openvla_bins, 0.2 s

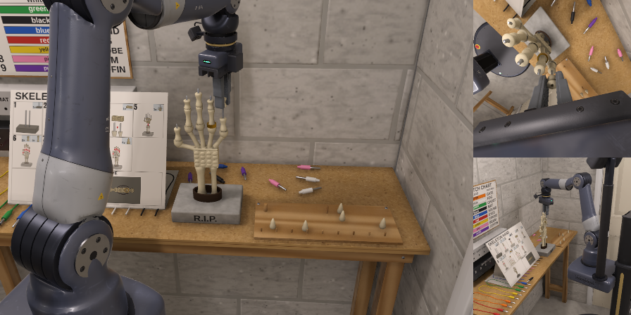R -32 -127 967, 1 86 51, 48 -45 75, 15. Base. Camera 674, -1 -87 -50

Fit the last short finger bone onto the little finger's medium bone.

128 129 128 128 128 128 0 128 128 128
